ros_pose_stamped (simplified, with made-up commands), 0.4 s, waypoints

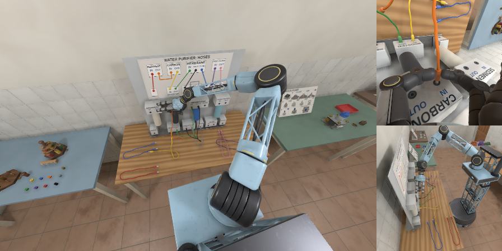R 785 109 1152, 27 53 -80, 4 83 56, 7, tips 0 -19 158, 30 126 155, 0 12 160, -30 126 156. Base. Head -16 50. Camera 14 182 1891, 62 -18 -77, -28 -96 0
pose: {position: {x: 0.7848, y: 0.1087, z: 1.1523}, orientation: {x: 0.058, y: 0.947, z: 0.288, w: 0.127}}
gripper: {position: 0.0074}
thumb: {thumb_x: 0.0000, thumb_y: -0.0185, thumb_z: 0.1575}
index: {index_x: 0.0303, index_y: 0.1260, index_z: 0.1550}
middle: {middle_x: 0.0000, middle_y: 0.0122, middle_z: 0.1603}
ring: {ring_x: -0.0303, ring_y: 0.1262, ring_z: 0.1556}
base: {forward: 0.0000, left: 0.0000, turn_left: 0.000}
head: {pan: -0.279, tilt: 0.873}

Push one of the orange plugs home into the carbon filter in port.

pose: {position: {x: 0.7953, y: 0.1096, z: 1.1500}, orientation: {x: 0.058, y: 0.948, z: 0.287, w: 0.128}}
gripper: {position: 0.0000}
thumb: {thumb_x: 0.0000, thumb_y: -0.0101, thumb_z: 0.1524}
index: {index_x: 0.0303, index_y: 0.1261, index_z: 0.1549}
middle: {middle_x: 0.0000, middle_y: -0.0002, middle_z: 0.1537}
ring: {ring_x: -0.0303, ring_y: 0.1264, ring_z: 0.1555}
